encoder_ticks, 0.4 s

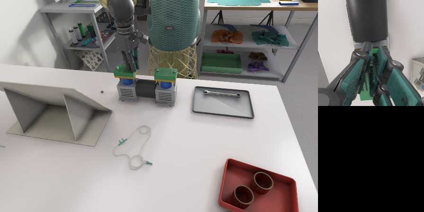R joints 134 28 48 99 128 71 166, 748 -114 177, 0 0 -100, 89 -46 0, 8. Torso joints 433. Base. Camera 1403 111 603, -69 -13 -71, -13 99 -5
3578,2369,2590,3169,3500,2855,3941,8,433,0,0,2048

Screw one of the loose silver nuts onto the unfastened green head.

3581,2367,2588,3170,3496,2853,3943,20,434,0,0,2048
